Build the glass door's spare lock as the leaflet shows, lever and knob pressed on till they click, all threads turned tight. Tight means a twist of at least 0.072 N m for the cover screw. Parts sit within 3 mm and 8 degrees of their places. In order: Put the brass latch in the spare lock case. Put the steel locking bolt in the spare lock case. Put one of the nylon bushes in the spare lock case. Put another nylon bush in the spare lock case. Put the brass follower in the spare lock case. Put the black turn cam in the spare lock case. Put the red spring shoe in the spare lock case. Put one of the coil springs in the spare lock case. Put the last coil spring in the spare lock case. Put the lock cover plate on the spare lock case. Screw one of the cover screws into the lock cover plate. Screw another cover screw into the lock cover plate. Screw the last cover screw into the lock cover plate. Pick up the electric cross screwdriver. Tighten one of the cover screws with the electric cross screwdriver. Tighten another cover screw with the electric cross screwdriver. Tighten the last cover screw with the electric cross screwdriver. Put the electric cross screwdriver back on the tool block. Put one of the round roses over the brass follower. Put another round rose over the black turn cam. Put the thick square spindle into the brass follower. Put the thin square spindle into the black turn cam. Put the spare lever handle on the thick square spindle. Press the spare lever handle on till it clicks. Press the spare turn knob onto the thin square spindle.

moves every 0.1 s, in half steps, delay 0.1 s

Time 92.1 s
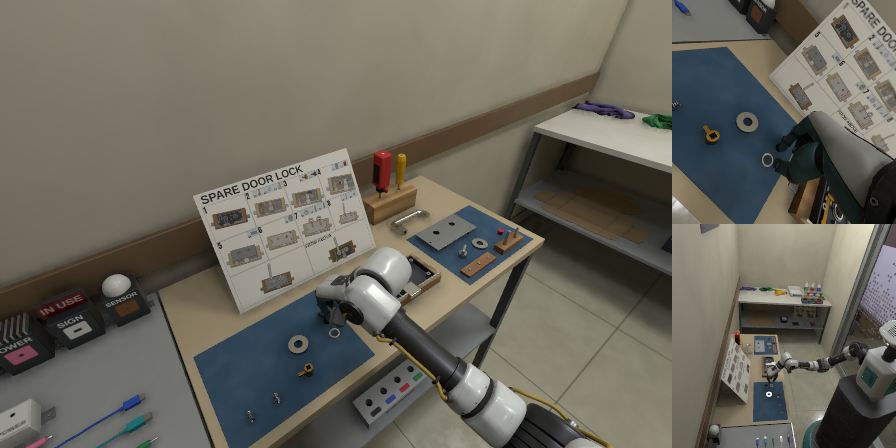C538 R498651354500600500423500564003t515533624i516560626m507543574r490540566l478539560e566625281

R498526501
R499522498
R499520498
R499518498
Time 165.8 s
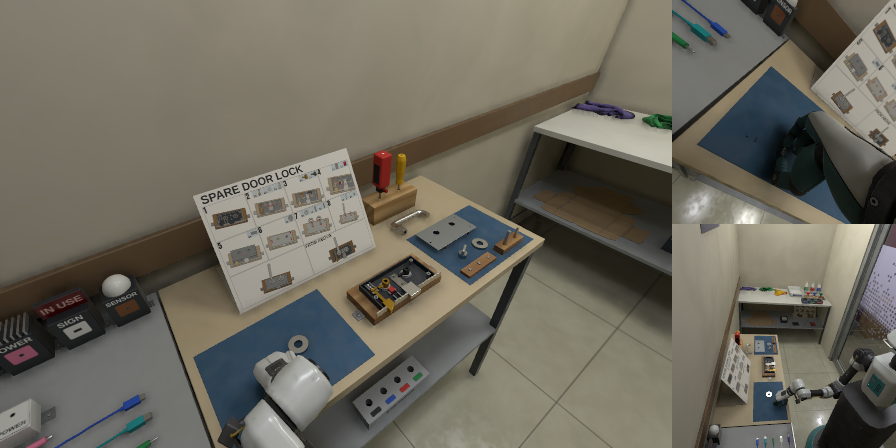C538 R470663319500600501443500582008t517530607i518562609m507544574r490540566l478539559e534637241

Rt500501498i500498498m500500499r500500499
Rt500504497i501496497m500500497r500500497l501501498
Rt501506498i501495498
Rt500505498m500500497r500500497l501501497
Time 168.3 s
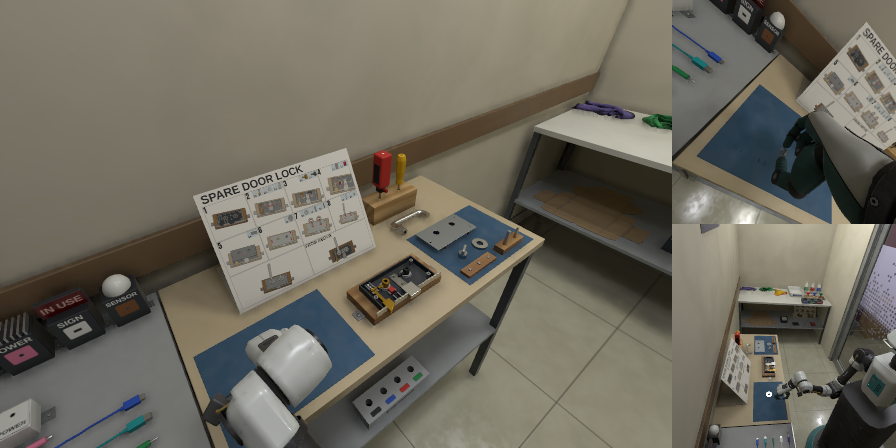C538 R470645319500600501443500582008t518530607i518562609m507545563r490542556l478542551e529635246

B498488500
B497482500
B496475500
B494469500
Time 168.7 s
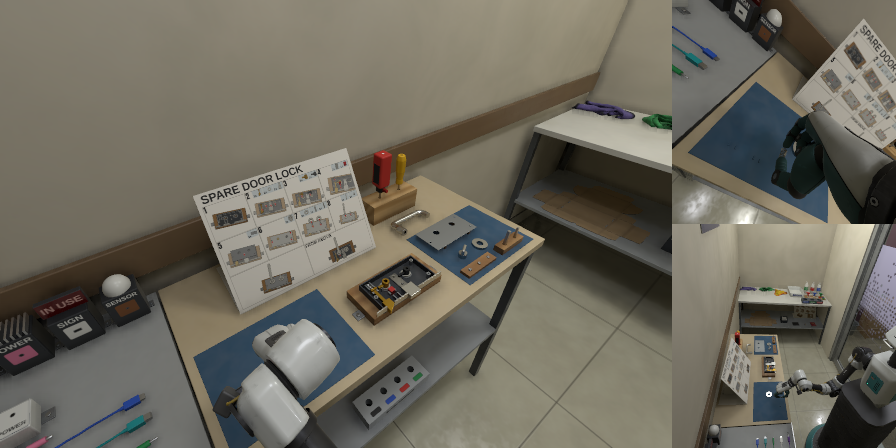C538 R473645322500600501443500582008t518530607i518562609m507545563r490542556l478542551e532635248

B494464500
R494502499 B493461500
B493458501
B492454501
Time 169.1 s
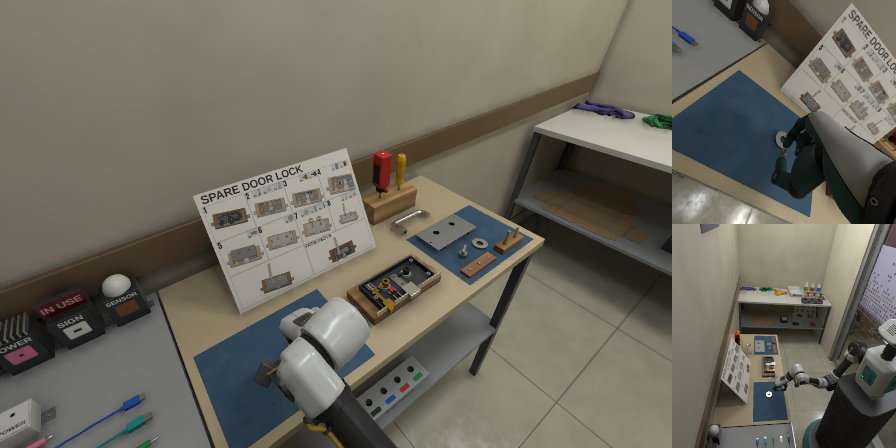C538 R484645331500600501443500582008t518530607i518562609m507545563r490542556l478542551e543635258

Rt499505497i502492495r499501499 B492452500
B491449500
B491448500
B491447500
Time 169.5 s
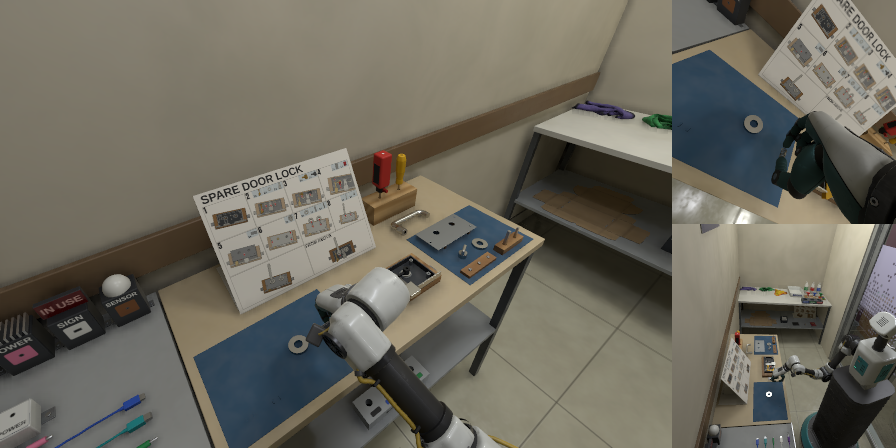C538 R502645347500600501443500582008t518530607i518562608m507545563r489543556l478542551e564635276

B492449500
B492450500
B492452500
B492455501
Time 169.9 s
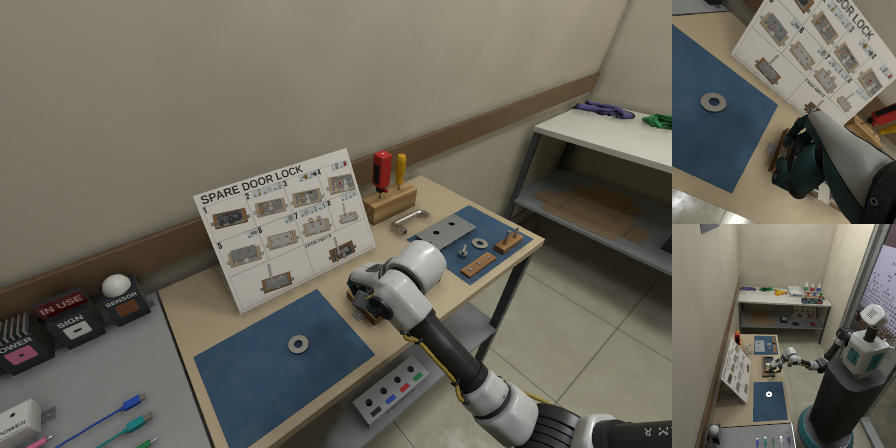C538 R519645362500600500443500582008t518530607i519562608m507545563r489543556l478542551e581635290

B493459501
B494463500
B495467500
B495473500
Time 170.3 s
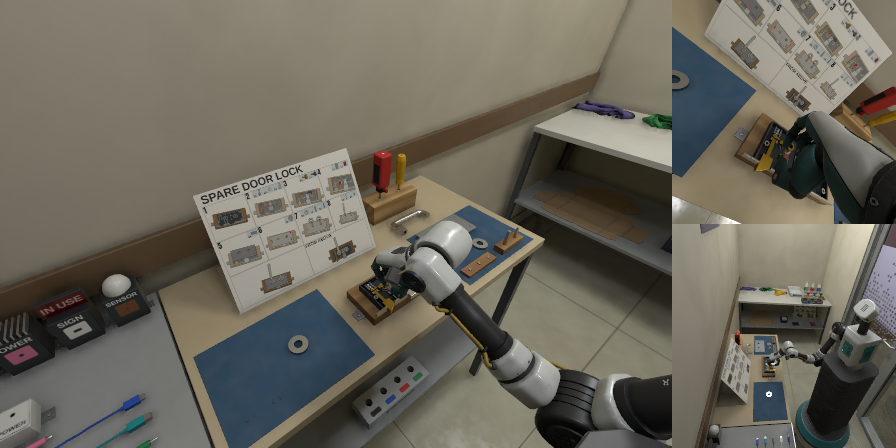C538 R531645372500600500442500582008t518530607i519562608m507545563r489543556l478542551e590635299

B496479500
B497484500
B499490500
hold
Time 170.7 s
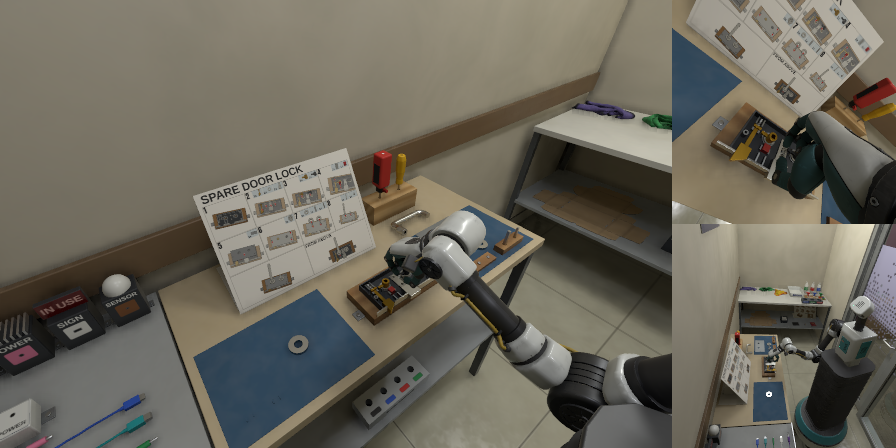C538 R539645379500600501442500582008t518530607i519562608m507545563r489543556l478542551e598635306

hold
hold
hold
hold
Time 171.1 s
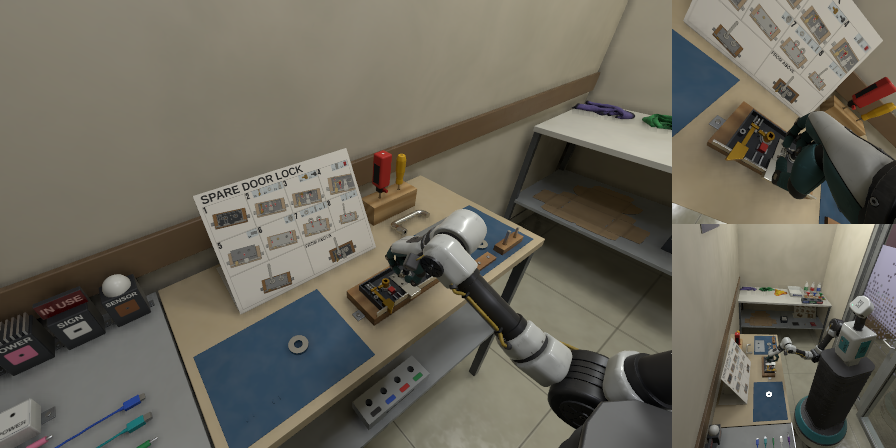C538 R539645379500600501442500582008t518530607i519562608m507545563r489543556l478542551e598635306

R486524481
R474544465
R478538467
R492516486500500500500
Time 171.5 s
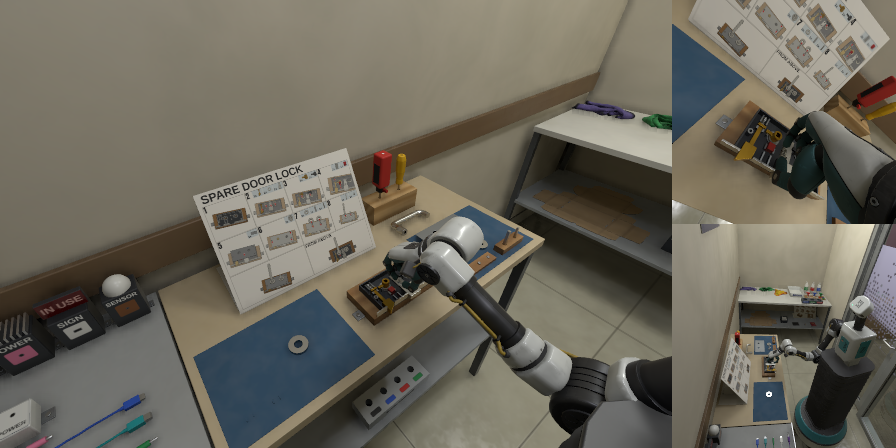C538 R536649376500600500442500582008t518530607i519562608m507545563r489543556l478542551e597635301

R499502498
hold
hold
hold
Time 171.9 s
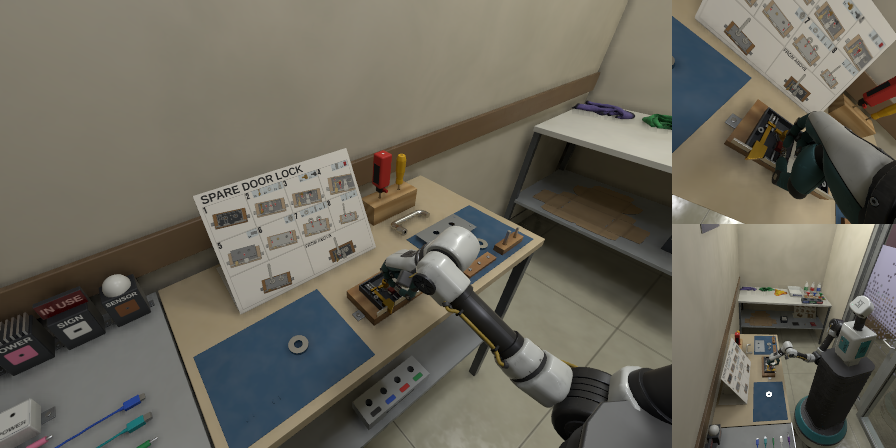C538 R535651374500600500442500582008t518530607i519562608m507545563r489543556l478542551e596635299

hold
R499502498
R499506498
R499510498
R499512498
R499510498
